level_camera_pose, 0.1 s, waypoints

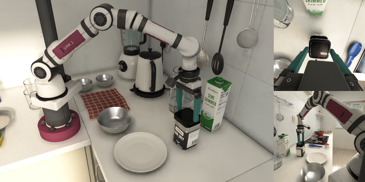R 183 464 627, 8 100 -3, 50 -7 -87, 77. Camera 618, 0 51 86, 100 0 0
R546616407508600497550493413077

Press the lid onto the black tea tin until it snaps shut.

R546617409508600497550494413068
